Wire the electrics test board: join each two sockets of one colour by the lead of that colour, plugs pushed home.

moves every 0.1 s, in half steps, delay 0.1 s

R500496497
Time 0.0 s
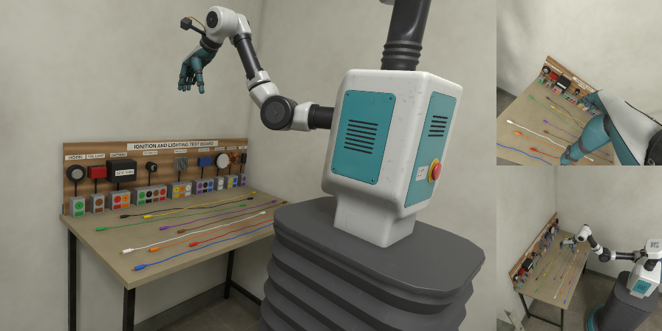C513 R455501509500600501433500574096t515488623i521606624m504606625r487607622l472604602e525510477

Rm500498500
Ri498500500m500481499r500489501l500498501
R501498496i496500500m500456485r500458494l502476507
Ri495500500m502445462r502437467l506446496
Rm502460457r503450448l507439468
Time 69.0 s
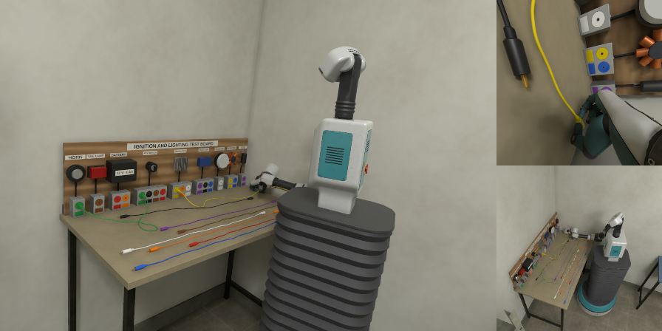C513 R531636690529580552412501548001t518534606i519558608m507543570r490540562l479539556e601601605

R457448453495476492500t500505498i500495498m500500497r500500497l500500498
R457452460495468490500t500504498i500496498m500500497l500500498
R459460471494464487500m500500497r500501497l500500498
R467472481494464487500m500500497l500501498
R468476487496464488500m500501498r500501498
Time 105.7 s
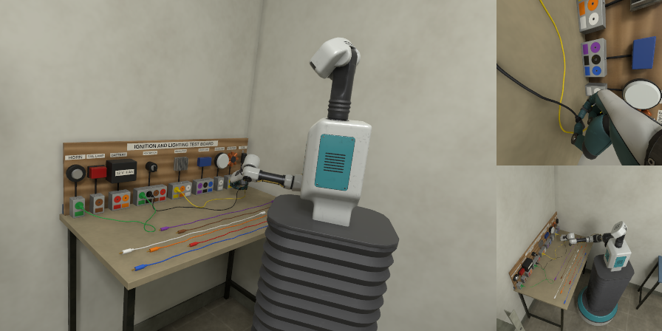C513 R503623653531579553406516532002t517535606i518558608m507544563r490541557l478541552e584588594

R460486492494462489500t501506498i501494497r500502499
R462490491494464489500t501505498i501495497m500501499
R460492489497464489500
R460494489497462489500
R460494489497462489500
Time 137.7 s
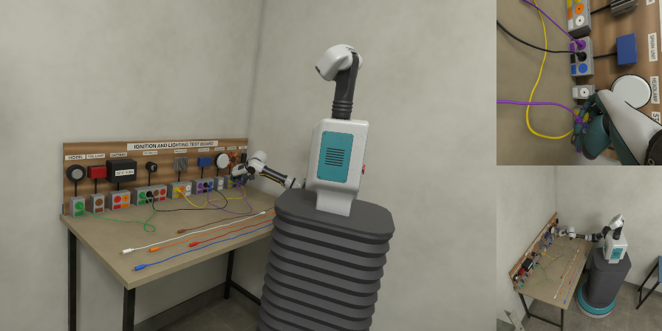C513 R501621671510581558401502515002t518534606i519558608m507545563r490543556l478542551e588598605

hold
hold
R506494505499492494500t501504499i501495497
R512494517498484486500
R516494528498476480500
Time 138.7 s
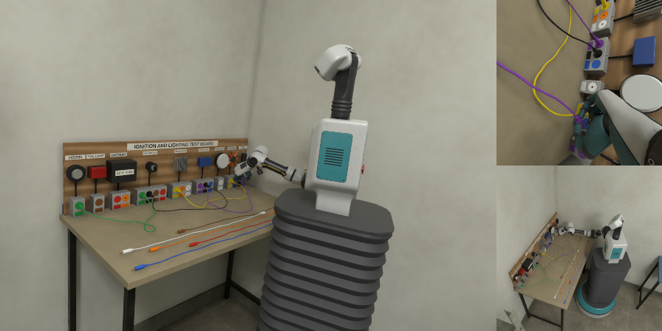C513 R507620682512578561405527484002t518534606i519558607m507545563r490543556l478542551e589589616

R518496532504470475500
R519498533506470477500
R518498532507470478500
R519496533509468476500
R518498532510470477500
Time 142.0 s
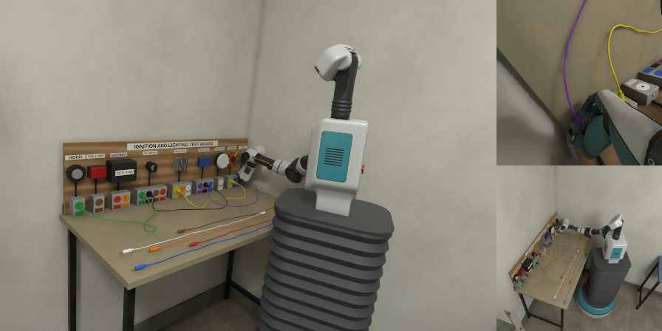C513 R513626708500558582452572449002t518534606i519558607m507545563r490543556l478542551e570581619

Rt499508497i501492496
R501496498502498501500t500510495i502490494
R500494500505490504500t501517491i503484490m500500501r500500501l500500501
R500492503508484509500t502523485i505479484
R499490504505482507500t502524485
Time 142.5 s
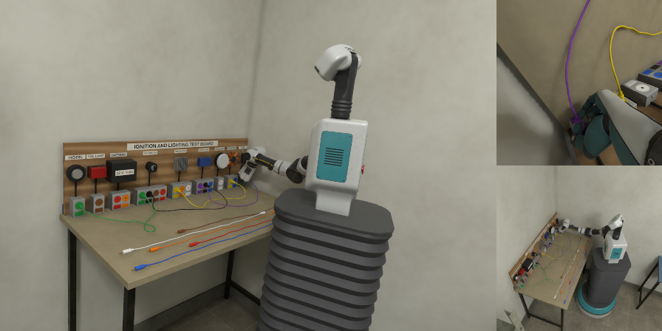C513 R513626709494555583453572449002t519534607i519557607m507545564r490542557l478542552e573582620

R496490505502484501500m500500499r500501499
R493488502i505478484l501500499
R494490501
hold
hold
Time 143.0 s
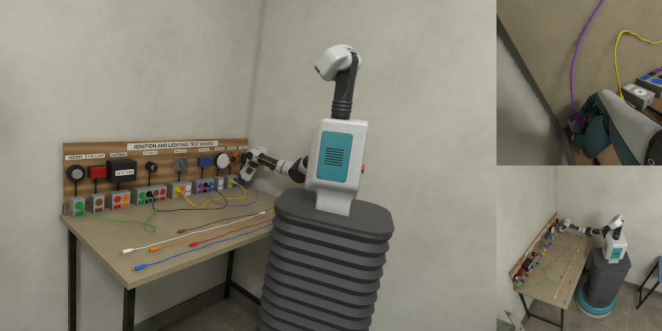C513 R512626709488555582457572446002t519534607i519558607m507545563r490543556l478542551e574581621

R495492503498496499500
R492490507497492495500
R490490510495490493500
R487490510495490493500
R487490510495492496500
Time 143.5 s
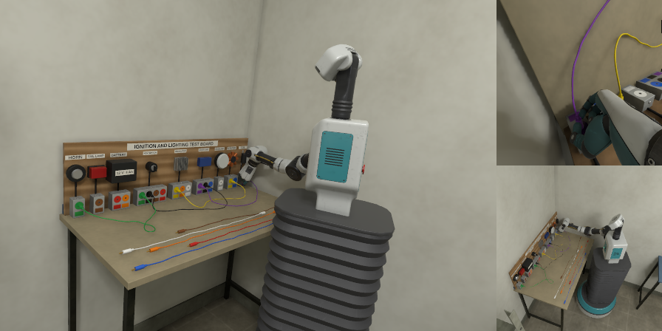C513 R511626710485559579463571440001t521535607i518558607m507545563r490543556l478542551e568578622

R488490508497494498500
R490490510
hold
Rt499522484i505478485
hold
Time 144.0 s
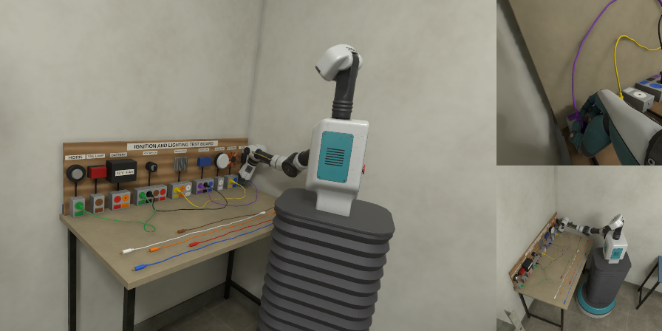C513 R511626710484561578466571438000t523536606i518558607m507545563r490543556l478542551e565576622

hold
hold
R489492507
R488492508
hold
hold
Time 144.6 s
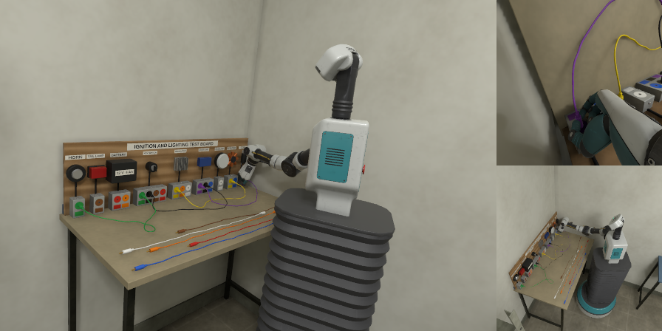C513 R511626711484561578466571438000t524537606i518558607m507545563r490543556l478542551e564575622

R497494500509512507500t498516490i504483490
R503496492516520515500t499506497i501493497
R506496489513518513500t500499500i500501500
R504494488505508507500t501497501i500503500
R502486478t501496500i499505499
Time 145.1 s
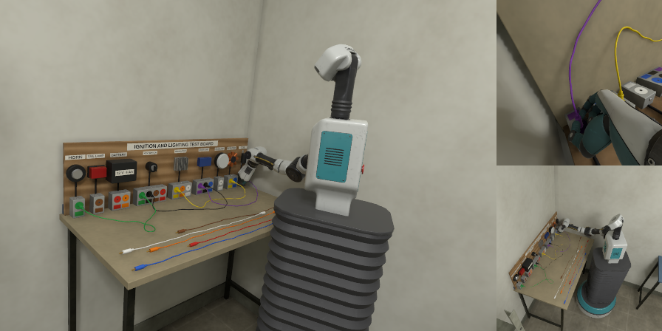C513 R511626710488554583456572446002t523535606i518559608m507545563r490543556l478542551e572581620

R505476465497500500500t497495501i499505500m500499505r500498503l500499504
R509462451494500498500t495496499m500498507r500499503l500499503
R511456442490500497500t495498500m500498507r500498506l501498506
R512456440487498494500m499500506l500499503
R513462449485498493500t498500500m499501504l500500503
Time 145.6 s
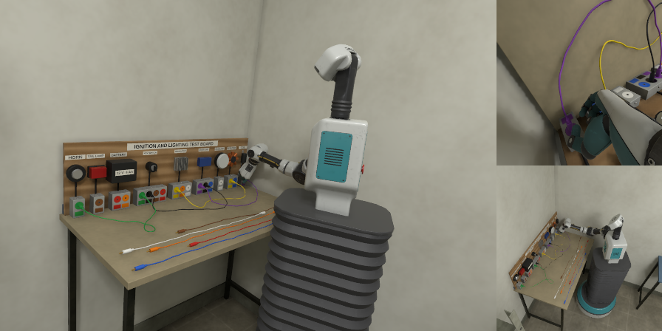C513 R512619700488558580456570443009t519529606i518564608m507542570r490541561l479540556e582582621

R508474468m500501503r500500502l500500502
Rr500500502l501499502
Rr500500502l501500501
Rr500500502l501500501
Rl500500501
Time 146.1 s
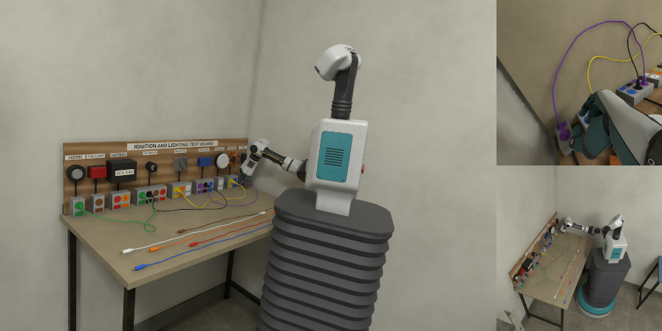C513 R513616694490563577459568439009t518530606i518565608m507543574r490541565l479539559e584581622

hold
B500501499
B497508492
B492520479
B487533466
B484543456
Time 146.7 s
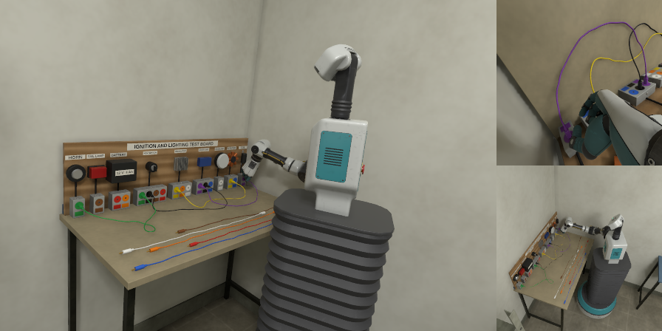C513 R520617692493563577456567440009t518530606i518565608m507543574r490541566l478539560e591581614

B483547452
B484544455
B487537463
B491524475
hold
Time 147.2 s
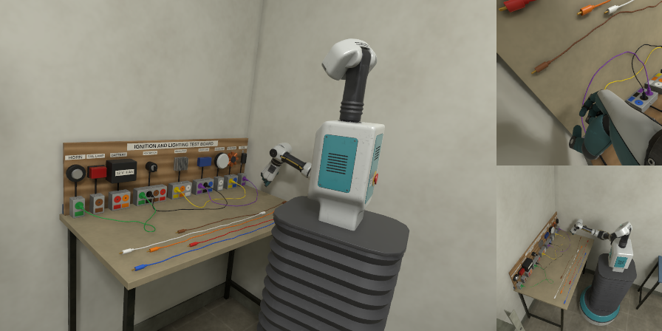C513 R548615673504563578448568448009t518530606i518565608m507543574r490541566l478539560e604581589

hold
hold
hold
hold
hold
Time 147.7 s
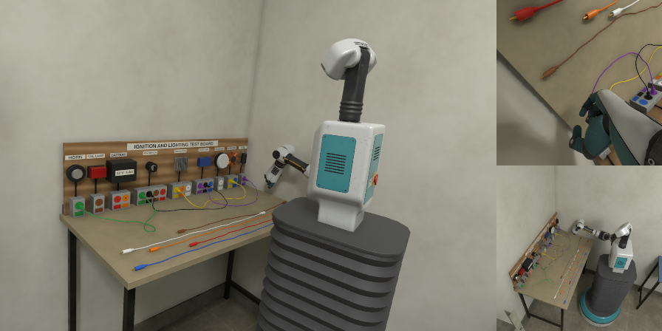C513 R550616675505563577447568448009t518530606i518565608m507543574r490541566l478539560e604581589

hold
hold
hold
hold
R502496496500502500500
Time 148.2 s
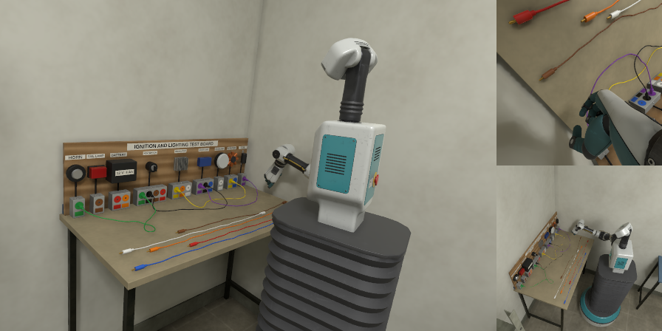C513 R550616674505563578447568449009t518530606i518565608m507543574r490541566l478539560e604581589

R504496493498508504500
R505498489495518509500
R509500487492526512500
R513502484491530513500
R513502484492532516500
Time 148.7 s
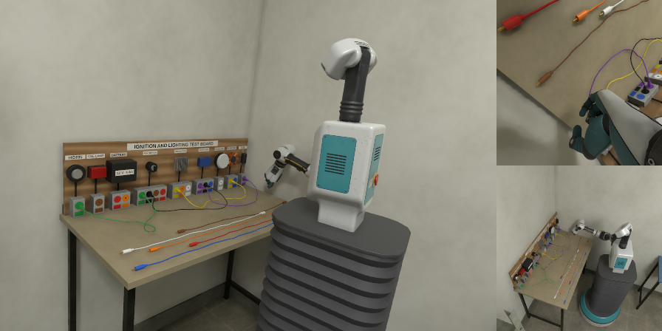C513 R551616672512567574437562454009t518530606i518565608m507543574r490541566l478539560e608581589

R513502484494534517500
R513502484494534517500
R511502483495534518500
R511504483495534518500
R513504484498534517500
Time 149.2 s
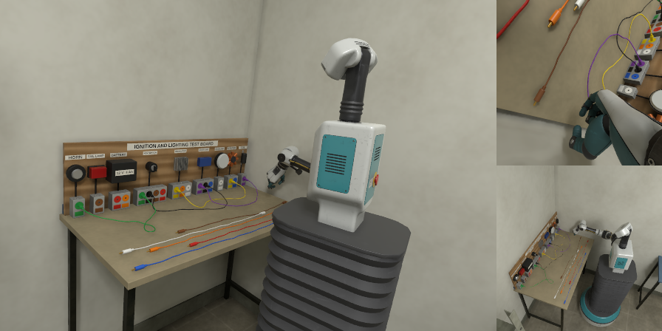C513 R554618668522573565417549473010t518530606i518565608m507543574r490541566l478539560e617579588

R514504485498532517500
R514506485500534518500
R513506484500534518500
R511506483503534517500
R513506484503534517500
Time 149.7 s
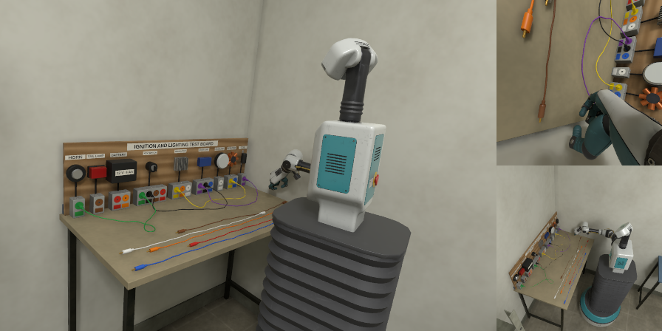C513 R558620665528578556406535499010t518530606i518565608m507543574r490541566l478539560e626576587

R513506484504534518500
R513506484504532518500
R513508484505534516500
R513508484507534517500
R511510483508534515500
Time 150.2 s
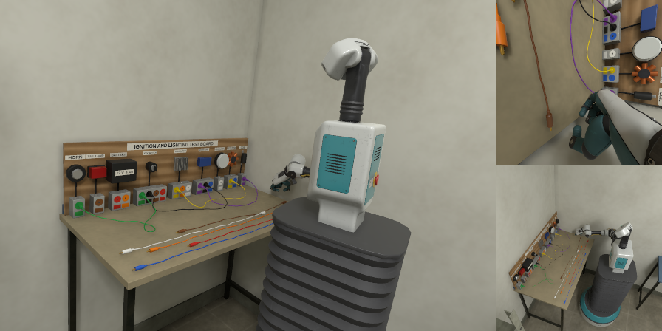C513 R561623661532580550406520528010t518530606i518565608m507543574r490541566l478539560e633575584

R511512483510534516500
R513514484511534514500
R512516486510532512500
R511518488510528512500
R508522488509524509500
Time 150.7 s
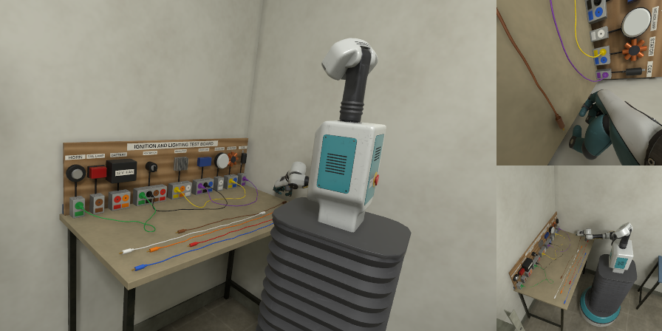C513 R565627657536581547415507553010t518530606i518565608m507543574r490541566l478539560e634581578

R506522492506516505500
R501512494504508502500
hold
hold
R500496500500500500500
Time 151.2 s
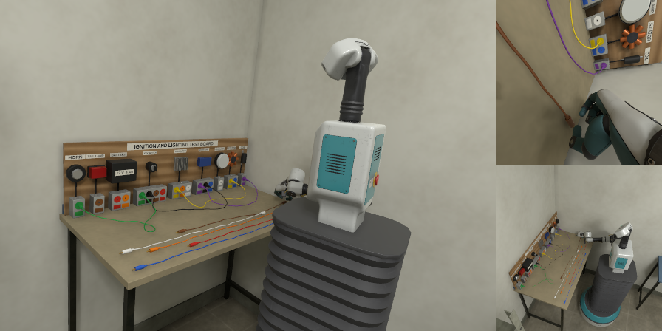C513 R566631656538580546423500563010t518530606i518565608m507543574r490541566l478539560e632588572

hold
hold
R499498497
R499500497
R497514496
R498528495
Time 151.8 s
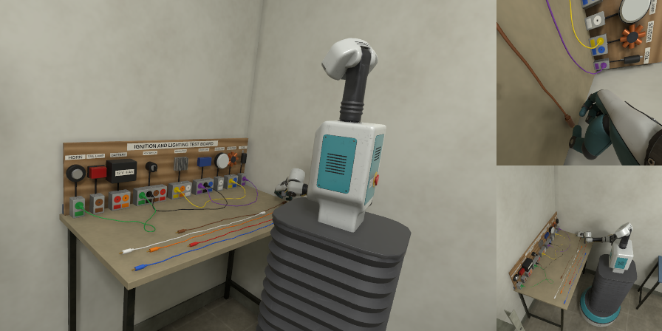C513 R566632656538580546423500563010t518530606i518565608m507543574r490541566l478539560e631588572

R498530495
R499524497t500505500i501495500
R498514499
R500508500i501495500
R501506498i500495500
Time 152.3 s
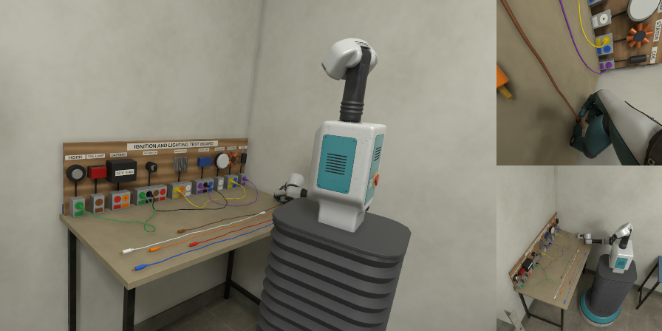C513 R565637656537580547422499563004t517533606i518561608m507543574r490541566l478539560e629592569

R504504497
Rt500498500i500498500
R504504497t501501499i501497499
Rt501505497i501494497m500500497r500500497l501500497
Rt501509496i501492496
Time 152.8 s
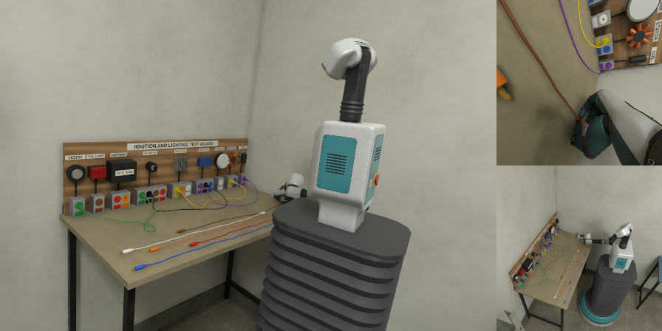C513 R565637656537580547422499563002t517534606i518559607m507543574r490541565l478539560e629592569

Ri501492496m500500497r500500497
R498490495t501509496i502491496m500500497r500500497l501500497
R492470494498498499500m500500497
R476446494499494497500t501507497i502492497m500500497r500500497
R460432491499490497500t500504498i500495498m500500497r500501497l500500498
